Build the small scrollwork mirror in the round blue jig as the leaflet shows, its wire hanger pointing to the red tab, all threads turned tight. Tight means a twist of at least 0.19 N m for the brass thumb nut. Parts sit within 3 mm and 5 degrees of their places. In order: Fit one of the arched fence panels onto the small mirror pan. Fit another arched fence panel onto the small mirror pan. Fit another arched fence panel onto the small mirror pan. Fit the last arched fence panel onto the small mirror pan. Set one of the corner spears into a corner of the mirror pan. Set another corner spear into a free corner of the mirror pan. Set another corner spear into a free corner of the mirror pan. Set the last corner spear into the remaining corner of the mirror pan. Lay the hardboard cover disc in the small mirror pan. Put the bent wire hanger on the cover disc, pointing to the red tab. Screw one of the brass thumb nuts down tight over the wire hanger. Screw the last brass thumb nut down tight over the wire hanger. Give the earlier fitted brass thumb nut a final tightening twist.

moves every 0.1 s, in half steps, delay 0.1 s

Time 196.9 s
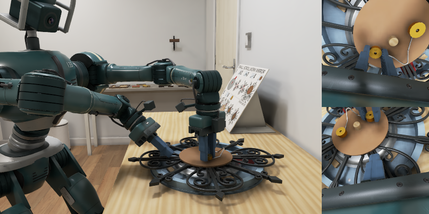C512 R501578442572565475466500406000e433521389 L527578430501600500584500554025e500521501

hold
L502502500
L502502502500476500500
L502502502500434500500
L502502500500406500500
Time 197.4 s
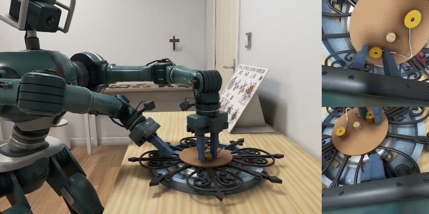C512 R501578442572565475466500406000e433521389 L527577430501600500582499557033e500521500

L500502500498394500500
L500502500498394500500
L502500500500394500500
L500500498500398502500
L500500500500398500500
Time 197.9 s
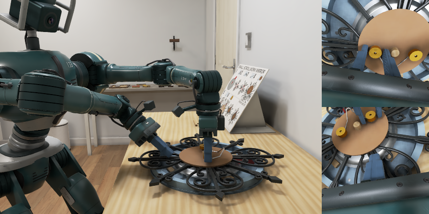C512 R501578442572565475466500406000e433521389 L527578430501600500498500600033e499521500

L502502502500394500500e500494500
L502502500500394500500
L500500498498396500500
L500500500498394500500
L502500500500394500500
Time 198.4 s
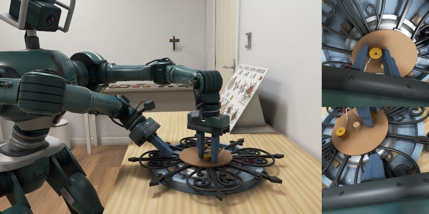C512 R501578442572565475466500406000e433521389 L527578430501600500416501554033e500520501

L500502500500394500500
L500502500500396500500
L502500500500396500500
L500500500500396500500
L500500500500396500500
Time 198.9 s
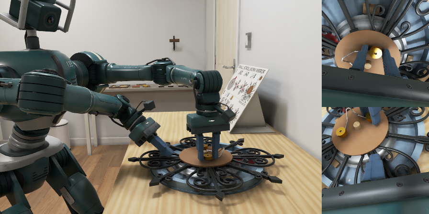C512 R501578442572565475467500406000e433521389 L527578430501600500409501458033e500520500

L502502500500396500500
L500502498498394500500
L500502500498396500500
L502500500500394500500e498490500
L500500500500396500500
